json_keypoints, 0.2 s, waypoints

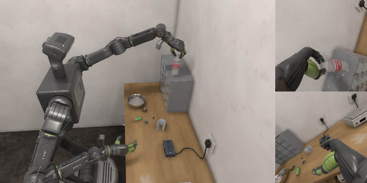R 371 -164 119, 42 85 -33, 89 -45 -1, 86, tips 15 -4 124, 21 97 125, 4 97 125, -12 97 122, -27 94 107. L 729 224 469, 23 39 -89, -87 50 -1, 21, tips 13 -26 124, 23 -61 125, 5 -63 125, -10 -43 56, -22 -42 51. Camera 390 -919 1074, 5 79 -61, 100 -7 -1
{"right": {"points": [320.5, -265.6, 158.1, 323.6, -140.4, 119.3, 418.0, -187.7, 117.9], "thumb": [15.2, -3.6, 124.1], "index": [21.0, 97.1, 125.1], "middle": [3.9, 96.8, 125.4], "ring": [-12.2, 97.0, 121.8], "little": [-27.2, 94.2, 107.3]}, "left": {"points": [701.2, 176.6, 575.5, 711.7, 233.8, 468.6, 746.9, 213.7, 469.0], "thumb": [12.6, -26.4, 123.8], "index": [22.6, -61.4, 124.7], "middle": [4.8, -62.5, 125.0], "ring": [-10.0, -43.2, 55.5], "little": [-21.8, -41.8, 50.7]}}

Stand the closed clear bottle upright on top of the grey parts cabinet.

{"right": {"points": [320.7, -265.7, 158.0, 323.9, -140.5, 119.2, 418.1, -187.8, 117.7], "thumb": [15.3, -4.1, 124.3], "index": [21.1, 97.3, 125.3], "middle": [4.0, 96.6, 125.4], "ring": [-12.1, 97.2, 121.8], "little": [-28.0, 97.7, 105.3]}, "left": {"points": [701.0, 178.0, 575.5, 718.0, 231.6, 468.7, 740.4, 218.8, 469.0], "thumb": [16.9, -56.4, 112.7], "index": [20.9, -47.1, 119.5], "middle": [5.5, -47.9, 118.0], "ring": [-10.4, -42.8, 55.6], "little": [-21.3, -41.5, 50.9]}}
